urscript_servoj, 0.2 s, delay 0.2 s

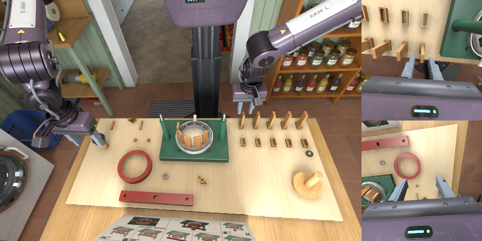R joints 106 50 -118 79 -76 13 -60, 546 -359 244, 0 0 -100, -4 -100 0, 65. L joints 92 38 -124 123 -61 -16 -10, 325 147 119, 0 0 -100, 0 -100 0, 30. Torso joints 862. Base. Camera 832 -1 728, -60 -13 -79, -7 99 -11
servoj([1.8478, 0.8699, -2.0642, 1.3756, -1.3274, 0.2250, -1.0419]) # right
rq_move(104) # right
servoj([1.6099, 0.6706, -2.1671, 2.1489, -1.0640, -0.2781, -0.1705]) # left
rq_move(185) # left
set_torso([0.862])
set_base([0.000, 0.000, 0.0000])

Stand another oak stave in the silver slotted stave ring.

servoj([1.8562, 0.8712, -2.0628, 1.3779, -1.3359, 0.2277, -1.0424]) # right
servoj([1.5778, 0.6512, -2.2073, 2.1097, -1.0043, -0.3094, -0.2006]) # left
rq_move(255) # left
set_torso([0.858])
set_base([0.000, 0.000, 0.0001])
